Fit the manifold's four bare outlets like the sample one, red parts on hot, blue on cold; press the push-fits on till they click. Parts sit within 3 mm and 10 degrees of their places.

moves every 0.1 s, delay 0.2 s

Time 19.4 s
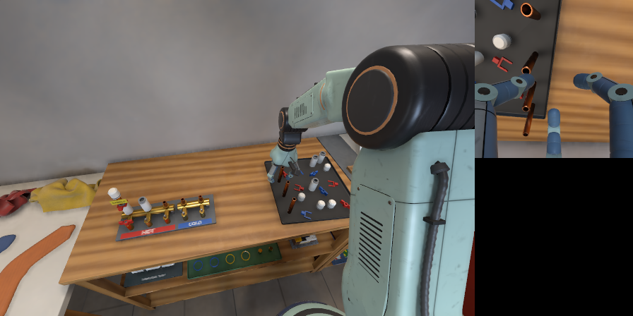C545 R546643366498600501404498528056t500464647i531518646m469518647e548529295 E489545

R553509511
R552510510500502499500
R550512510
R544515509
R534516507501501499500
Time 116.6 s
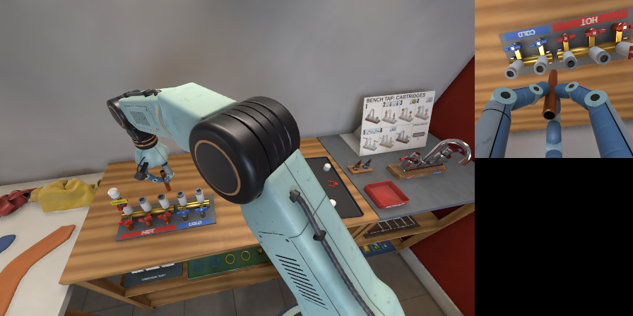C545 R432623344501600500411501545007t500486646i508505646m490506646e497547291 E489545

R462512494501493501500
R478512496501495501500
R490510498500497501500
R497506500
hold
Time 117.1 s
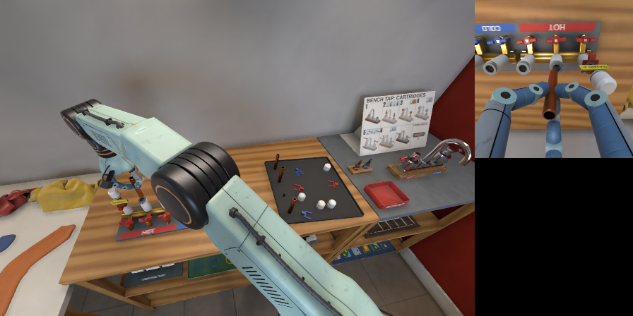C545 R413628340501600501406501533007t500486646i508505646m490506646e484563292 E489545

R500501500
hold
Rt499524485i474484479m529481476
R499501499501500499500t499533476i465479465m537477461
R499503498502500498500t499534475i464478463m538476459
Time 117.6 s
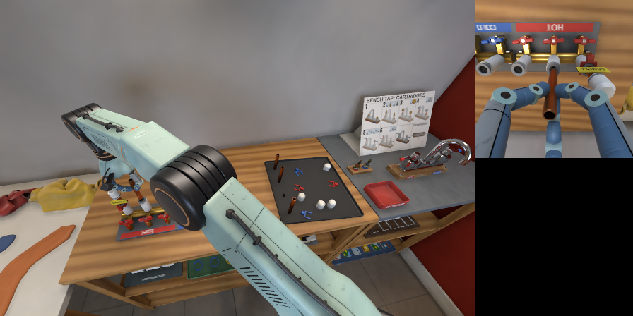C545 R412629340500600500405500533007t500486646i508505646m490506646e484563292 E489545

R499505497502500498500
R500505498t499533475
R500505500501500499500
R500506501
R500506500
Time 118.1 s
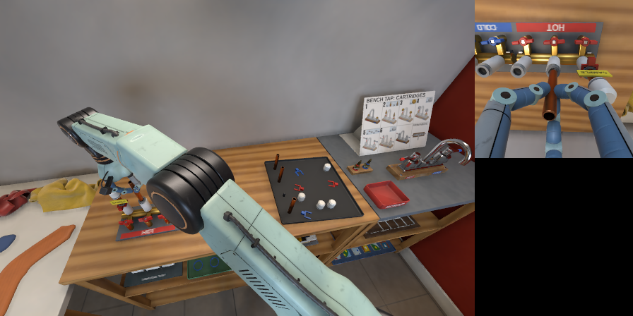C545 R412631339503600503405502533006t500486646i507505645m490506646e483564291 E489545

R500505500
R500505500
R500506500t499533475m538475458
R500506500
R500506500
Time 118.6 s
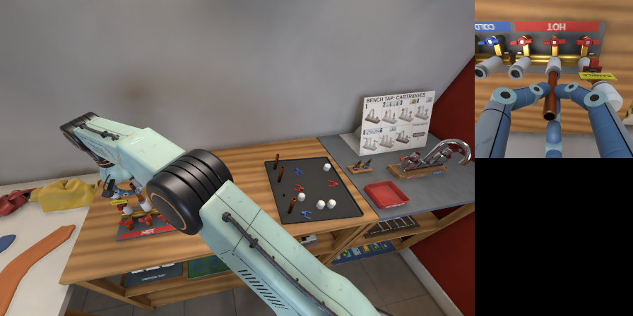C545 R412634339503600503405502533006t500487645i507505645m490506646e482564291 E489545

R500505500
R500505500
R500505500
R500506500
R500506500
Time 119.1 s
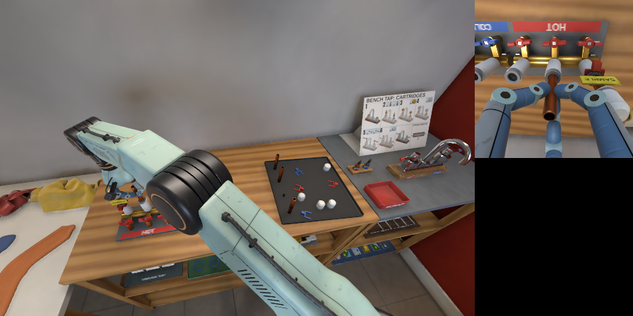C545 R412637339503600503405502533006t500487645i507505645m490506646e482565291 E489545

R500505500
R501505500
R501506500
R500508500
R499510500t499533475i465479464
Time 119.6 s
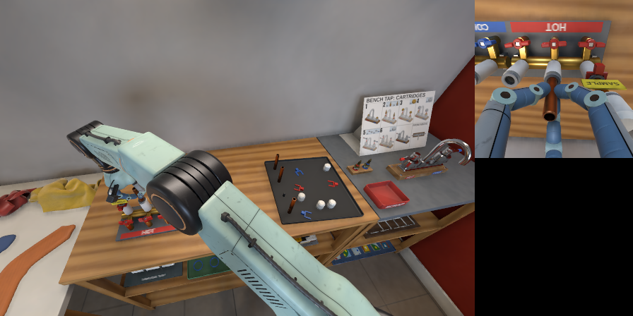C545 R412640339503600503405502533006t500487645i507505645m490506646e482565291 E489545

R500513500t499533475i465479465
R500514500t499533476
R499501501i464478460m539478460
hold
R499502501
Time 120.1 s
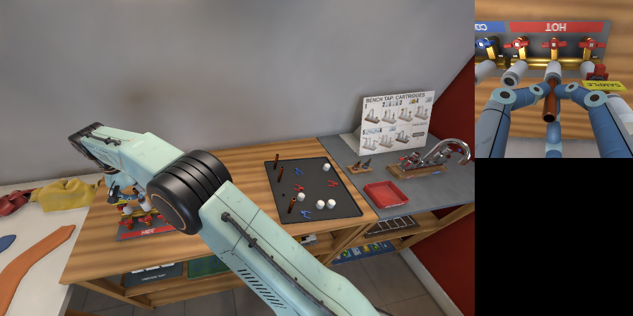C545 R411640340503600504405501533006t500487645i507505645m490506645e481565292 E489545

hold
hold
hold
R500499500
R500497500
hold
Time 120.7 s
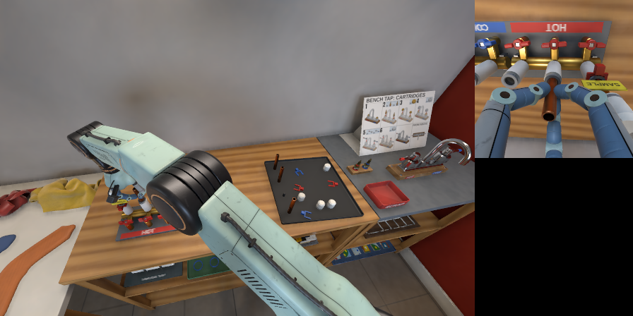C545 R411640339503600503406502533006t500486645i507505645m490506645e482565291 E489545

hold
Rt500518490i478487484m523486484
R500499500t500499500i499500500m501500500
Rt500498500i502501500m499501500
R500498500t500496499i503502499m497502499
R500492500t500490499i512507499m491506499
R500485500t500483500i519510500m484509500
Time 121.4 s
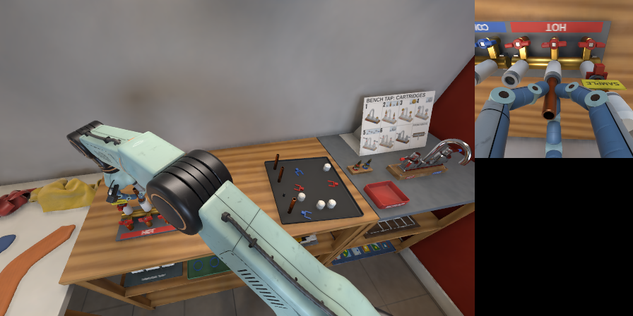C545 R412639339503600503405502533012t500483646i509506646m488507647e482565291 E489545

R500475500t500488501i516508501m487507501
R502470500t500495501i509504501m493504501
R513474500t500501501
R526484501499500500500i500500501
R540491501
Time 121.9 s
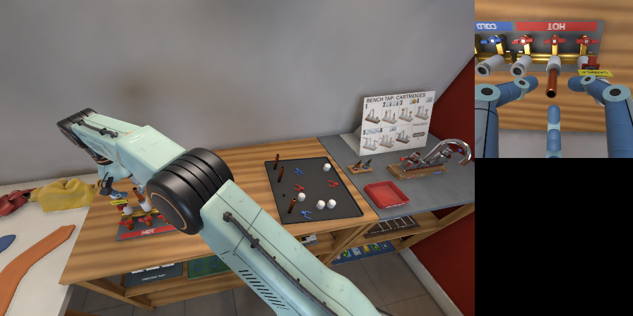C545 R413628339503600503405502533044t500469646i526515646m474515647e485560290 E489545

R550495501
R553497501
R553499501499500500500
R553501502
R554501502
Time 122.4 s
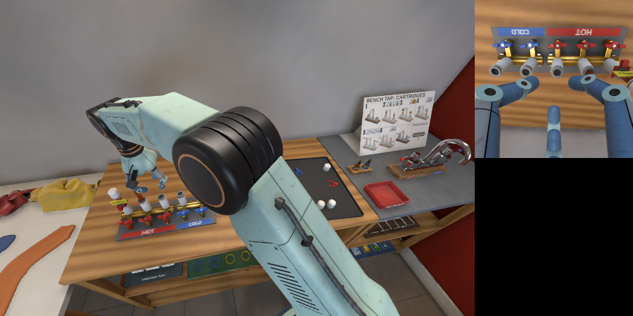C545 R436624340502600503405501533043t500470647i526515647m474515647e503539287 E489545

R554502501500500500500
R553503501
R553503501499500500500
R552504502
R553505502
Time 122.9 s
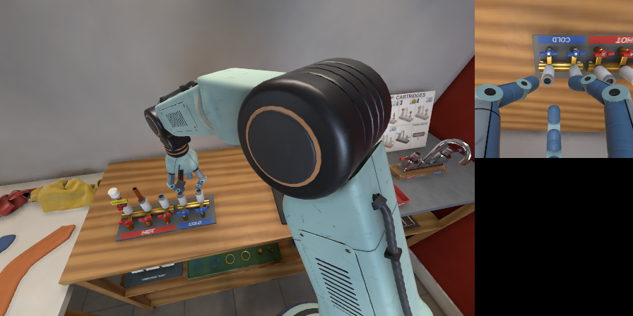C545 R466626341501600502405500532043t500470647i526515647m474515647e521527282 E489545

R552505501
R552505501499500500500
R551506502
R552507502
R552507501
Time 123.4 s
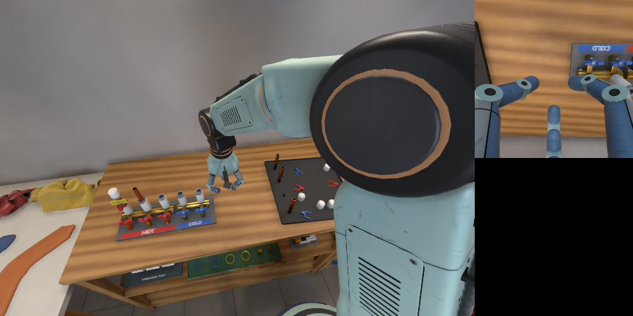C545 R495629342500600501405500532043t500470647i526515647m474515647e534521278 E489545

R552508501500500500500
R552509501
R552510502
R551512502
R550515501499500500500
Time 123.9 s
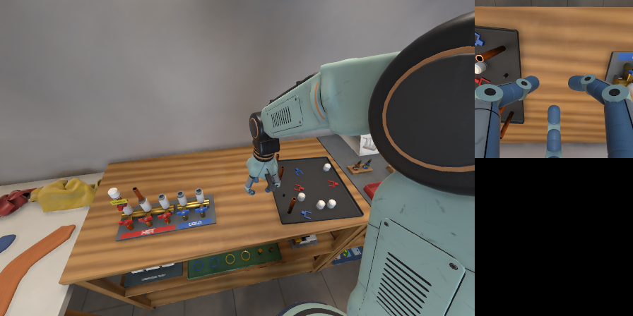C545 R523633343499600501405499532043t500470647i526515647m474515647e543519275 E489545

R548516501
R541518502
R532519502
R519516501
R509512500
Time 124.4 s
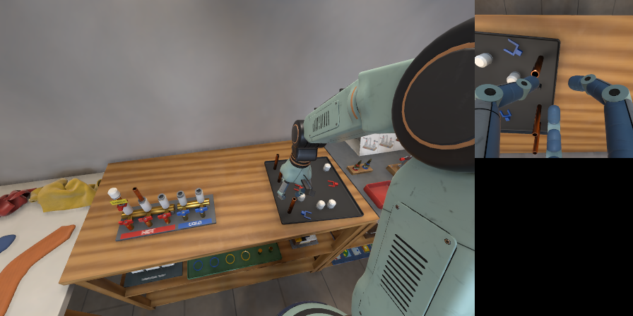C545 R549642344499600500405499532043t500470647i526515647m474515647e550521281 E489545

R503507500
R500502500
hold
hold
R500508500t500505500i495497500m504497500
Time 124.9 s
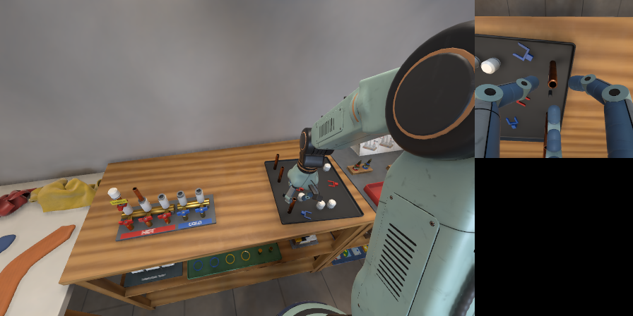C545 R552646344500600500405500532043t500470647i526515647m474515647e550522283 E489545

R500517501
R500525501t500505500i495497500m504497500
R500528500500501500500t500505500i495497500m505497500
R500523499t500505500i495497500m505498500
R500515499t500505500i495497500m505498500
